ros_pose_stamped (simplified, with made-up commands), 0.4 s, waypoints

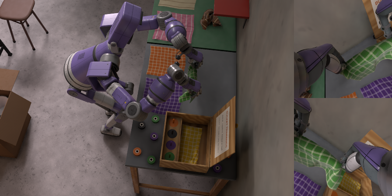R 591 -232 1054, 0 -1 -100, 100 0 0, 0, tips 9 46 120, 22 48 125, 4 60 123, -12 48 121. L 592 -57 1053, 0 0 -100, -100 -1 0, 0, tips 17 -47 121, 19 -58 125, 4 -54 124, -12 -51 121. Base. Camera 479 -1153 2583, -7 49 -87, 99 14 -1
right_pose: {position: {x: 0.5910, y: -0.2321, z: 1.0536}, orientation: {x: 0.706, y: 0.708, z: -0.003, w: 0.002}}
right_gripper: {position: 0.0000}
right_thumb: {thumb_x: 0.0091, thumb_y: 0.0456, thumb_z: 0.1202}
right_index: {index_x: 0.0218, index_y: 0.0475, index_z: 0.1248}
right_middle: {middle_x: 0.0036, middle_y: 0.0597, middle_z: 0.1232}
right_ring: {ring_x: -0.0121, ring_y: 0.0476, ring_z: 0.1212}
left_pose: {position: {x: 0.5921, y: -0.0568, z: 1.0531}, orientation: {x: 0.709, y: -0.705, z: 0.000, w: 0.001}}
left_gripper: {position: 0.0000}
left_thumb: {thumb_x: 0.0169, thumb_y: -0.0468, thumb_z: 0.1207}
left_index: {index_x: 0.0188, index_y: -0.0582, index_z: 0.1253}
left_middle: {middle_x: 0.0044, middle_y: -0.0538, middle_z: 0.1237}
left_ring: {ring_x: -0.0124, ring_y: -0.0514, ring_z: 0.1211}
base: {forward: 0.0000, left: 0.0000, turn_left: 0.000}

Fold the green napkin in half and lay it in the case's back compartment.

right_pose: {position: {x: 0.5910, y: -0.2331, z: 1.0534}, orientation: {x: 0.706, y: 0.708, z: -0.003, w: 0.001}}
right_thumb: {thumb_x: 0.0185, thumb_y: 0.0686, thumb_z: 0.1083}
right_index: {index_x: 0.0182, index_y: 0.0275, index_z: 0.1138}
right_middle: {middle_x: 0.0043, middle_y: 0.0558, middle_z: 0.1214}
right_ring: {ring_x: -0.0120, ring_y: 0.0484, ring_z: 0.1221}
left_pose: {position: {x: 0.5919, y: -0.0578, z: 1.0522}, orientation: {x: 0.707, y: -0.707, z: 0.001, w: -0.001}}
left_thumb: {thumb_x: 0.0193, thumb_y: -0.0694, thumb_z: 0.1084}
left_index: {index_x: 0.0195, index_y: -0.0377, index_z: 0.1165}
left_middle: {middle_x: 0.0047, middle_y: -0.0474, middle_z: 0.1205}
left_ring: {ring_x: -0.0124, ring_y: -0.0518, ring_z: 0.1212}
base: {forward: 0.0000, left: -0.0309, turn_left: 0.000}
